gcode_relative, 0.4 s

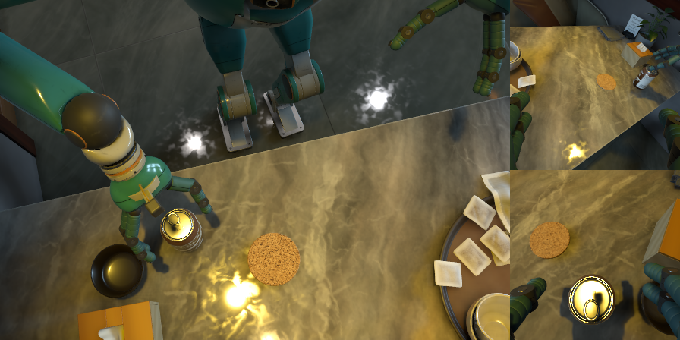R 521 -315 153, 52 19 -83, 36 -93 1, 100, tips 0 -59 146, 12 57 147, -12 57 147. L 432 139 289, 56 -63 -54, -62 -75 24, 126, tips 0 75 145, 12 -74 147, -12 -74 147. Camera 689 -234 899, -29 9 -95, 30 95 0

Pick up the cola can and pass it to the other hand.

T1 G91 G1 X-11.4 Y-3.0 Z-2.2 A0.1 B0.5 C-0.5 S89.9
T1 M100 (thumb) 0.0 6.3 0.1
T1 M100 (index) 0.0 -5.2 0.1
T1 M100 (middle) 0.0 -5.2 0.1
T2 G91 G1 X0.0 Y-0.1 Z0.0
